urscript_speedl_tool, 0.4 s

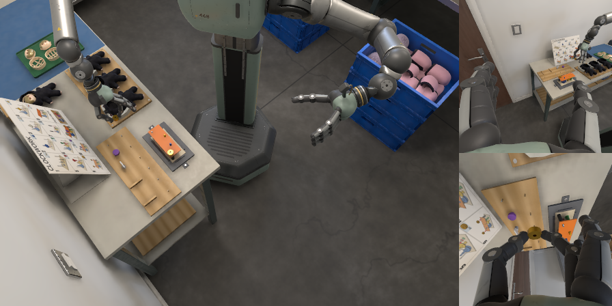R -478 1210 730, 25 93 -27, 82 -5 57, 19, tips 0 -21 145, 23 77 145, 0 16 146, -23 77 145. L 215 904 533, -92 25 -30, -28 10 95, 126, tips 0 76 145, 23 -74 147, 0 -74 147, -23 -74 147. Base. Camera 2175, -1 91 42, 100 1 0

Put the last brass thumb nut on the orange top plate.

speedl(in_tool([-0.122, 0.158, 0.098, 0.02, 0.01, -0.04]), a=5) # right
rq_move(247) # right
set_thumb([0.000, 0.000, 0.000]) # right
set_index([0.000, 0.000, 0.000]) # right
set_middle([0.000, 0.000, 0.000]) # right
set_ring([0.000, 0.000, 0.000]) # right
speedl(in_tool([0.000, 0.000, 0.000, 0.00, 0.00, 0.00]), a=5) # left
rq_move(0) # left
set_thumb([0.000, 0.000, 0.000]) # left
set_index([0.000, 0.000, 0.000]) # left
set_middle([0.000, 0.000, 0.000]) # left
set_ring([0.000, 0.000, 0.000]) # left
set_base([0.000, 0.000, 0.000])
